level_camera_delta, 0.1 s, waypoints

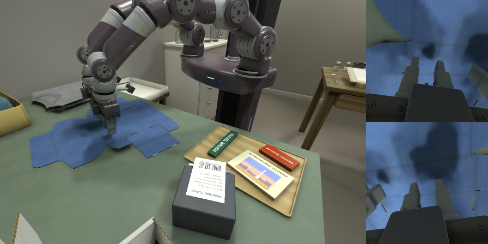R -317 337 599, 8 98 -17, -61 18 77, 28. L -251 338 512, -14 98 12, -61 -18 77, 28. Base. Camera 379, 1 52 86, 100 -2 0

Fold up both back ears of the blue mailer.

R500516501496500498500 L499516500503500503500
